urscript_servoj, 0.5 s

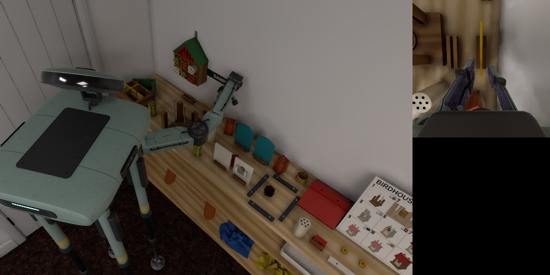R joints 71 93 -74 59 104 -98 -68, 748 -365 118, 17 29 -94, 87 -50 0, 27. Torso joints 611. Base. Camera -502 -506 1187, 67 11 -73, 22 -97 6
servoj([1.2452, 1.6229, -1.2949, 1.0382, 1.8081, -1.7153, -1.1904])
rq_move(198)
set_torso([0.611])
set_base([0.000, 0.000, 0.0000])

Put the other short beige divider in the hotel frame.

servoj([1.2494, 1.5609, -1.3096, 1.0948, 1.7666, -1.6674, -1.1641])
rq_move(221)
